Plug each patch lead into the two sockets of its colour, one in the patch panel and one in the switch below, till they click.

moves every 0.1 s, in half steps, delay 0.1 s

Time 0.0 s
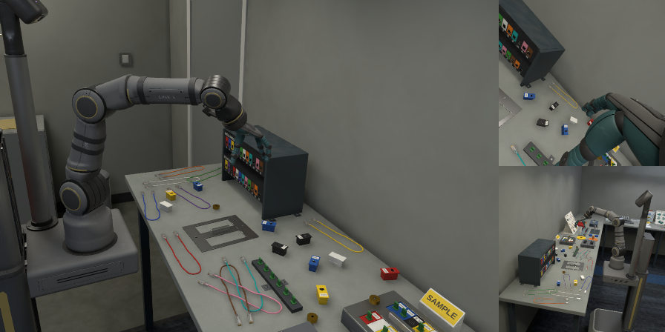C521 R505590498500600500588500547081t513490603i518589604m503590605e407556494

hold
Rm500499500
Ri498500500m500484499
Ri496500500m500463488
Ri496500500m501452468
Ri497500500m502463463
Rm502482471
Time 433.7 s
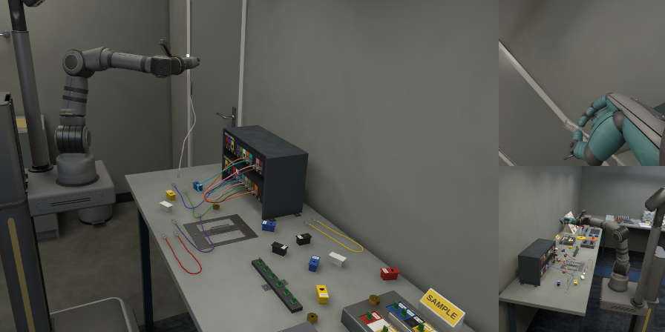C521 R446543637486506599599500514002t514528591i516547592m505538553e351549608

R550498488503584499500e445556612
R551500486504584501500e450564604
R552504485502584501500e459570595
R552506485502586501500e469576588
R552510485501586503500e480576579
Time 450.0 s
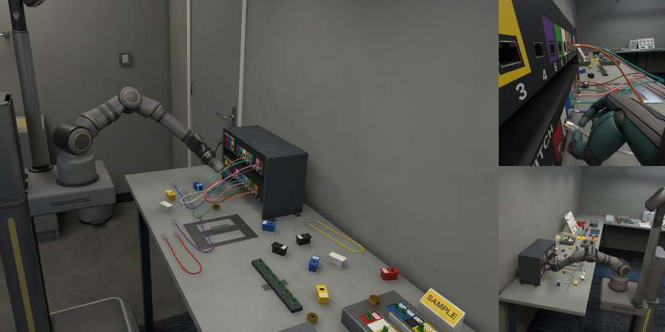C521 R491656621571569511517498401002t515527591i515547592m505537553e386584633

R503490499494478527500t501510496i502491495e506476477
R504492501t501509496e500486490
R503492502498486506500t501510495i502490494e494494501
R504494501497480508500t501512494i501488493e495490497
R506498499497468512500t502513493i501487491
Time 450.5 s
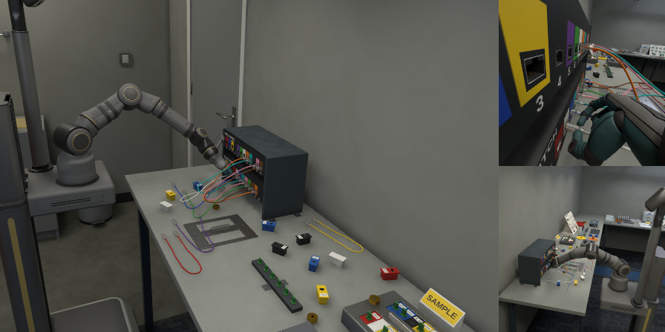C521 R491655621559579516528498404002t515528591i517547593m505537553e387580629

R506498495497460512500t502509496i501490494
R505498493498464506500i502491495
R505500493500474500500t501509496
R507500497i501491494
R507502500500500500500t501511494i502489493
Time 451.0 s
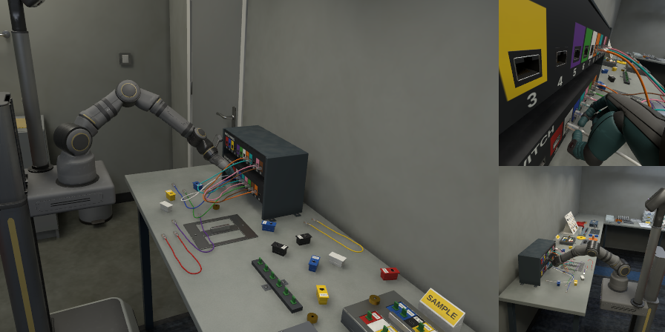C521 R491654621551582526548498412002t515527591i515547593m505537553e387576626

R507504500500510500500t502513493i503488492
Rt502515492i503487491
R507502497t502516491i503485490
R507502497t503518490i504484488
R507502497502502501500
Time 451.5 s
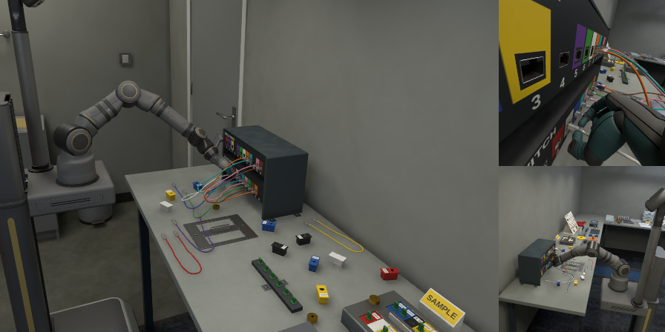C521 R492654621552582524544498410002t515527591i516547593m505537553e387577626

Rt502518490
hold
hold
R506504499492504497500t502516491i503486490
R506506499484508491500t502513493i503488492
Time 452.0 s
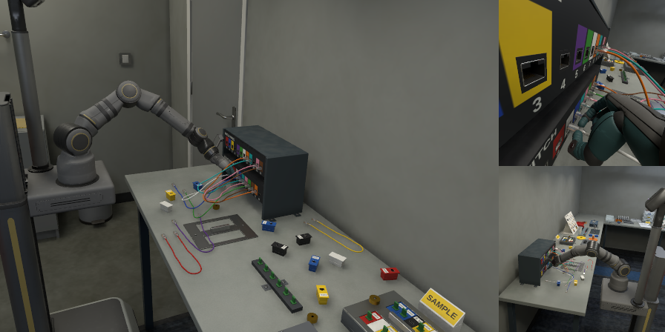C521 R492654621552582523543497410002t514527591i515547593m505537553e388577626

R506504499480510491500t502511495i502490494
R506502499481508489500t502509496i502491495
R506500499488506492500t502508497i502492495
R504500501495504494500t501507498i500494496
R504498501499502494500
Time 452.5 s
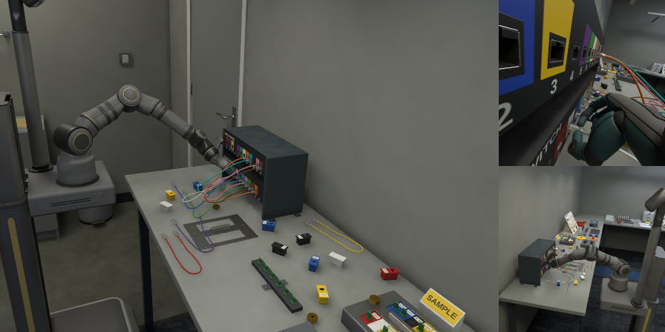C521 R492655621558581512539485409002t514527591i517547593m505537553e386583632

Rt502506498
hold
hold
R503500499i501495497
hold
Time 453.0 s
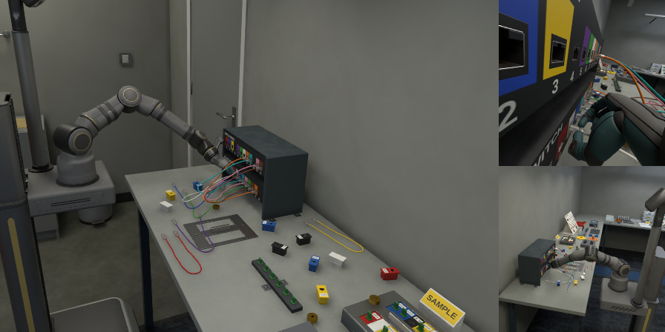C521 R493655621559580512538485409003t514527591i515547593m505537553e386583632

Rm500500501
hold
Rt503511495i502490494m500500502
Rt503516492i503486490
R503500499501500498500t504518490i504484488m500501500
